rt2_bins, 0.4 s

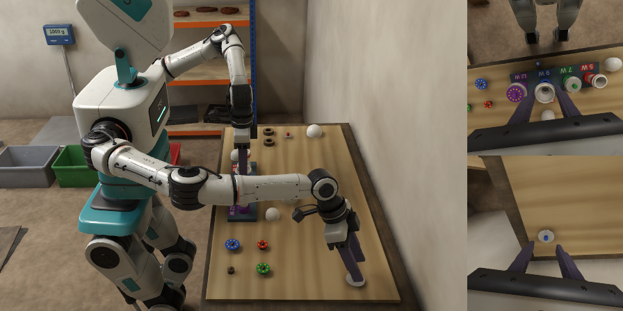R 714 -375 65, 40 -8 -91, 20 98 0, 57. L 400 -39 119, 0 0 -100, -7 100 0, 53. Base. Camera 518 -1183 900, -11 84 -53, 99 10 -4

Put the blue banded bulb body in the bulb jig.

0 129 128 112 128 128 128 205 128 128 114 128 128 128 157 128 128 128
